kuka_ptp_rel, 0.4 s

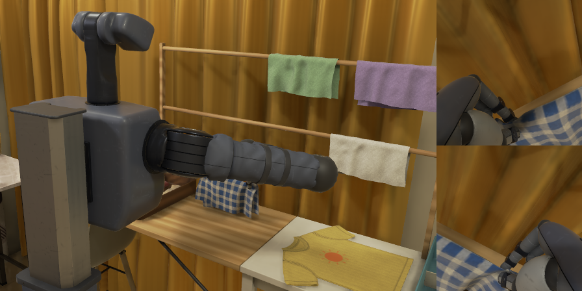R joints 72 51 -86 111 31 -61 84, 595 -170 136, 20 18 -96, 98 -12 19, 0, tips 14 38 124, 17 52 126, 7 45 63, -10 43 56, -22 42 51. L joints 83 30 -98 99 36 -54 86, 616 23 135, 16 -23 -96, -98 11 -19, 0, tips 13 -38 124, 18 -52 126, 7 -45 63, -10 -43 56, -22 -41 51. Torso joints 697. Base. Camera -715 -689 680, 86 43 -28, 46 -89 4

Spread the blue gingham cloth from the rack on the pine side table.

R: PTP_REL {A1 -3.33, A2 1.41, A3 -0.32, A4 4.71, A5 -8.15, A6 -1.43, A7 4.64}
L: PTP_REL {A1 -3.19, A2 2.00, A3 0.01, A4 5.31, A5 -9.21, A6 -2.33, A7 4.98}
